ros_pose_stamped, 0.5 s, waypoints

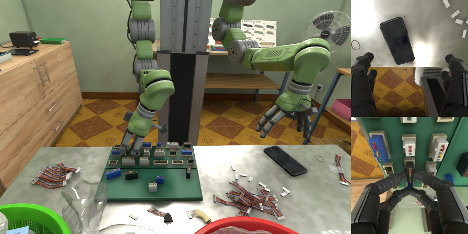R 471 -223 48, 1 -42 -91, 100 0 1, 9, tips 19 -12 146, 18 13 146, -18 4 145, -18 -6 146. L 467 302 117, 0 0 -100, 0 -100 0, 126, tips 18 74 147, 18 -74 147, -18 -74 147, -18 74 147. Base. Camera 998 -104 490, -85 6 -51, 5 100 4
right_pose: {position: {x: 0.4712, y: -0.2231, z: 0.0477}, orientation: {x: 0.690, y: 0.690, z: -0.149, w: 0.158}}
right_gripper: {position: 0.0088}
right_thumb: {thumb_x: 0.0187, thumb_y: -0.0118, thumb_z: 0.1456}
right_index: {index_x: 0.0184, index_y: 0.0129, index_z: 0.1460}
right_middle: {middle_x: -0.0184, middle_y: 0.0041, middle_z: 0.1454}
right_ring: {ring_x: -0.0184, ring_y: -0.0061, ring_z: 0.1456}
left_pose: {position: {x: 0.4673, y: 0.3018, z: 0.1169}, orientation: {x: -1.000, y: 0.000, z: 0.001, w: 0.000}}
left_gripper: {position: 0.1261}
left_thumb: {thumb_x: 0.0184, thumb_y: 0.0740, thumb_z: 0.1466}
left_index: {index_x: 0.0184, index_y: -0.0741, index_z: 0.1465}
left_middle: {middle_x: -0.0184, middle_y: -0.0741, middle_z: 0.1465}
left_ring: {ring_x: -0.0184, ring_y: 0.0741, ring_z: 0.1465}
base: {forward: 0.0000, left: 0.0000, turn_left: 0.000}

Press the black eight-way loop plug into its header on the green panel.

right_pose: {position: {x: 0.4713, y: -0.2229, z: 0.0486}, orientation: {x: 0.690, y: 0.690, z: -0.148, w: 0.158}}
right_gripper: {position: 0.0218}
right_thumb: {thumb_x: 0.0187, thumb_y: -0.0191, thumb_z: 0.1459}
right_index: {index_x: 0.0184, index_y: 0.0193, index_z: 0.1461}
right_middle: {middle_x: -0.0184, middle_y: 0.0144, middle_z: 0.1458}
right_ring: {ring_x: -0.0184, ring_y: -0.0158, ring_z: 0.1460}
left_pose: {position: {x: 0.4674, y: 0.3017, z: 0.1167}, orientation: {x: -1.000, y: 0.000, z: 0.001, w: 0.000}}
